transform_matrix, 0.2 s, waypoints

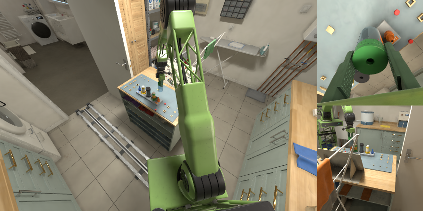R 871 45 1054, 0 0 -100, -99 -17 0, 50. Base. Head -8 50. Camera 17 184 1759, 64 -9 -77, -14 -99 0
matrix: 0.171 -0.985 -0.004 0.871 -0.985 -0.171 -0.003 0.045 0.003 0.004 -1.000 1.054; gripper: 0.050
base: 0.000 0.000 0.000
head: -0.139 0.872

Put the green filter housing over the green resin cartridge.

matrix: 0.459 -0.888 -0.002 0.864 -0.888 -0.459 0.001 0.074 -0.002 0.001 -1.000 1.065; gripper: 0.041
head: -0.136 0.872
